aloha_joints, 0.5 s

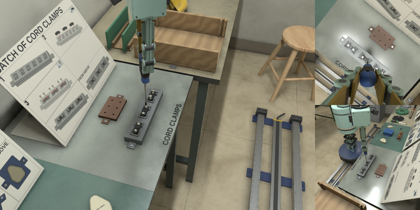R joints 46 41 90 0 49 -77, 622 -605 218, 0 0 -100, 52 -85 0, 32. Torso joints 145. Camera 394 28 726, 21 -67 -71, -96 -29 0
[0.796, 0.720, 1.569, -0.001, 0.851, -1.346, 0.18, 0.145]

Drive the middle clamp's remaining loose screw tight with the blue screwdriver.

[0.796, 0.730, 1.563, -0.001, 0.847, -2.058, 0.00, 0.145]
